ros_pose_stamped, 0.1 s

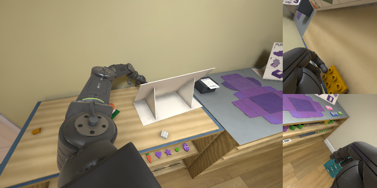R 504 -348 337, 0 0 -100, 100 0 0, 81, tips 13 -10 103, 18 89 104, 3 90 105, -11 90 102, -24 88 86. L 504 642 19, 13 22 -97, -87 49 0, 26, tips 14 -12 92, 13 -66 92, 5 -37 55, -8 -34 50, -18 -33 45. Base. Head 55 42. Camera 101 69 570, 43 61 -67, 82 -58 0
right_pose: {position: {x: 0.5035, y: -0.3483, z: 0.3370}, orientation: {x: 0.707, y: 0.707, z: 0.000, w: 0.001}}
right_gripper: {position: 0.0806}
right_thumb: {thumb_x: 0.0125, thumb_y: -0.0104, thumb_z: 0.1033}
right_index: {index_x: 0.0177, index_y: 0.0890, index_z: 0.1043}
right_middle: {middle_x: 0.0033, middle_y: 0.0896, middle_z: 0.1053}
right_ring: {ring_x: -0.0105, ring_y: 0.0899, ring_z: 0.1022}
right_little: {little_x: -0.0237, little_y: 0.0878, little_z: 0.0858}
left_pose: {position: {x: 0.5042, y: 0.6422, z: 0.0193}, orientation: {x: -0.500, y: 0.857, z: 0.063, w: 0.111}}
left_gripper: {position: 0.0264}
left_thumb: {thumb_x: 0.0144, thumb_y: -0.0123, thumb_z: 0.0916}
left_index: {index_x: 0.0131, index_y: -0.0660, index_z: 0.0919}
left_middle: {middle_x: 0.0052, middle_y: -0.0367, middle_z: 0.0554}
left_ring: {ring_x: -0.0080, ring_y: -0.0335, ring_z: 0.0504}
left_little: {little_x: -0.0177, little_y: -0.0332, little_z: 0.0453}
base: {forward: 0.0000, left: 0.0000, turn_left: 0.000}
head: {pan: 0.957, tilt: 0.733}

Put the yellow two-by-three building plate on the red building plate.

right_pose: {position: {x: 0.5031, y: -0.3485, z: 0.3370}, orientation: {x: 0.707, y: 0.707, z: 0.001, w: 0.002}}
left_pose: {position: {x: 0.5004, y: 0.6414, z: 0.0401}, orientation: {x: -0.496, y: 0.859, z: 0.063, w: 0.110}}
left_gripper: {position: 0.0118}
left_thumb: {thumb_x: 0.0147, thumb_y: -0.0261, thumb_z: 0.0878}
left_index: {index_x: 0.0153, index_y: -0.0517, index_z: 0.0877}
left_middle: {middle_x: 0.0052, middle_y: -0.0367, middle_z: 0.0534}
left_ring: {ring_x: -0.0080, ring_y: -0.0336, ring_z: 0.0488}
left_little: {little_x: -0.0176, little_y: -0.0332, little_z: 0.0438}
base: {forward: -0.0001, left: 0.0002, turn_left: 0.000}
